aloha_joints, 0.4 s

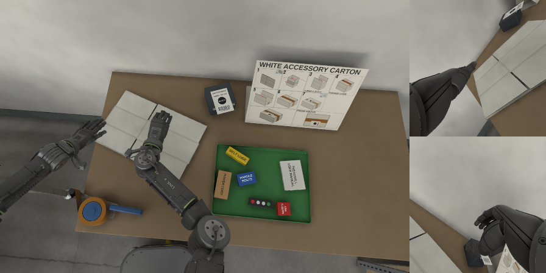R joints 49 19 -66 70 -21 -58 86, 704 -134 213, 55 -14 -82, 80 -20 57, 39, tips 13 13 104, 18 65 106, 3 66 105, -10 66 102, -23 68 92. L joints 62 27 -86 61 54 -29 22, 666 138 139, 11 0 -99, -90 42 -10, 25, tips 47 -88 62, 23 -121 81, 4 -129 86, -14 -119 85, -34 -103 71. Torso joints 843. Base. Camera 350 -280 1066, 32 -1 -95, -5 -100 0
[1.090, 0.479, -1.505, 1.059, 0.938, -0.513, 0.392, 0.31, 0.047, -0.088, 0.062, 0.023, -0.121, 0.081, 0.004, -0.129, 0.086, -0.014, -0.119, 0.085, -0.034, -0.103, 0.071, 0.852, 0.337, -1.150, 1.219, -0.374, -1.015, 1.504, 0.49, 0.013, 0.013, 0.104, 0.018, 0.065, 0.106, 0.003, 0.066, 0.105, -0.010, 0.066, 0.102, -0.023, 0.068, 0.092, 0.843, 0.000, 0.000, 0.000]

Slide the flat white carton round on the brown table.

[1.091, 0.477, -1.505, 1.057, 0.938, -0.513, 0.391, 0.31, 0.047, -0.088, 0.062, 0.023, -0.121, 0.082, 0.004, -0.129, 0.086, -0.015, -0.122, 0.081, -0.034, -0.103, 0.071, 0.852, 0.336, -1.149, 1.216, -0.374, -1.013, 1.505, 0.49, 0.013, 0.013, 0.105, 0.018, 0.065, 0.106, 0.003, 0.065, 0.105, -0.010, 0.066, 0.102, -0.023, 0.068, 0.092, 0.843, 0.009, 0.096, -0.195]
